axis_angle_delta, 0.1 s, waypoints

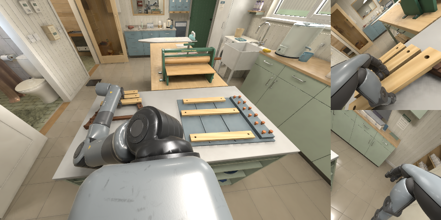R 586 -68 339, 0 0 -100, 100 0 0, 96, tips 17 -13 122, 29 106 123, 6 107 125, -18 107 121. L -191 750 60, 2 11 -99, 0 -99 -11, 49, tips 17 -14 124, 26 -79 125, 6 -80 125, -14 -43 56. Base. Head 83 45. Camera 60 81 586, 9 71 -70, 99 -12 0

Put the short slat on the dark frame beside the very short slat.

right position: -0.1 0.0 -0.1
left position: 0.0 0.1 0.3; gripper: 5.0; thumb: 0.0 0.0 0.0; index: 0.0 -0.1 0.0; ring: 0.0 0.0 0.0
